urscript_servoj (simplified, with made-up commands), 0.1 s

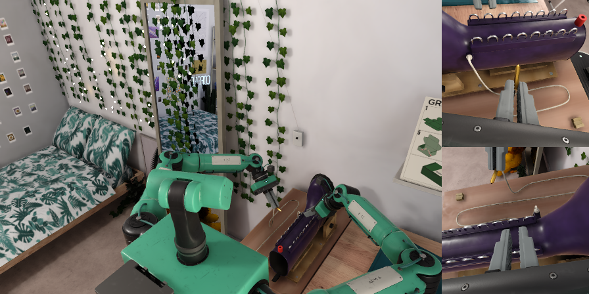R joints 83 30 -90 83 -64 54 -49, 666 -10 941, -1 68 -73, 100 0 -1, 11. L joints 89 38 -103 75 -38 68 -89, 649 137 924, -25 -69 -68, -94 34 -1, 6. Torso joints 606. Base. Camera -308 -469 1903, 63 58 -51, 63 -77 -10
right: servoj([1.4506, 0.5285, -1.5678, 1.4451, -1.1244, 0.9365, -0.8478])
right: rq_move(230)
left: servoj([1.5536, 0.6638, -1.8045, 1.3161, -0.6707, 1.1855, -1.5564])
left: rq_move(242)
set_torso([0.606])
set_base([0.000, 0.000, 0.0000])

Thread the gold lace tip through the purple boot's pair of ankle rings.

right: servoj([1.4357, 0.5058, -1.5598, 1.4036, -1.1164, 0.9391, -0.8743])
left: servoj([1.5463, 0.6479, -1.8083, 1.3310, -0.6761, 1.0423, -1.4285])
left: rq_move(255)
set_base([0.000, 0.000, 0.0001])
